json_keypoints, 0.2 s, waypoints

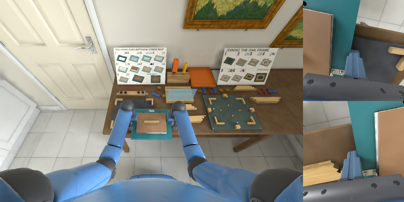R 504 -146 12, 4 3 -100, -1 100 3, 0. L 499 144 27, 4 5 -100, -1 100 5, 0. Base. Head 0 55. Camera 102 0 858, 57 0 -82, 0 -100 0
{"right": {"points": [498.7, -150.3, 132.2, 503.8, -156.3, 12.1, 503.6, -136.3, 12.7]}, "left": {"points": [493.7, 138.3, 146.5, 498.6, 154.2, 27.3, 498.7, 134.3, 26.3]}, "base": [0.0, 0.0, 0.000], "head": [-0.001, 0.959]}

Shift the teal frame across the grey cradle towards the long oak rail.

{"right": {"points": [498.3, -156.6, 145.0, 503.5, -161.7, 24.8, 503.3, -141.6, 25.6]}, "left": {"points": [493.3, 143.9, 158.9, 498.3, 158.7, 39.5, 498.5, 138.7, 38.7]}, "base": [-0.1, -0.2, 0.000], "head": [-0.004, 0.960]}
